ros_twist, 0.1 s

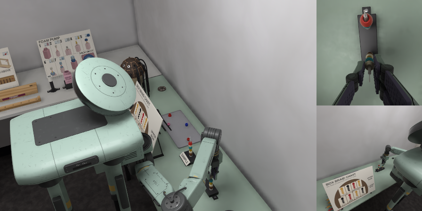R 523 -109 895, 0 5 -100, 100 -9 0, 16. Base. Camera -27 -1117 2096, 26 78 -57, 93 -37 -9

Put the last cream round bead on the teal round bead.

twist: {linear: {x: 0.002, y: -0.002, z: -0.008}, angular: {x: 0.00, y: 0.00, z: 0.00}}
gripper: {position: 0.000}
cmd_vel: {linear: {x: 0.000, y: 0.000}, angular: {z: 0.00}}
